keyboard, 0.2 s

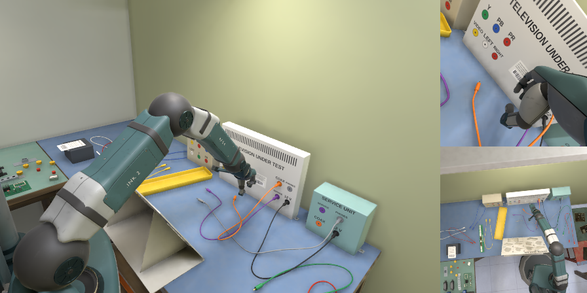R 138 630 926, 10 99 7, 56 -12 82, 17, tips 17 24 107, 17 69 108, 6 44 74. Base. Camera 720, 2 43 90, 100 -5 0

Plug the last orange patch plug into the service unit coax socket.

> a5 f8 w3 i5 e6 j4 x1
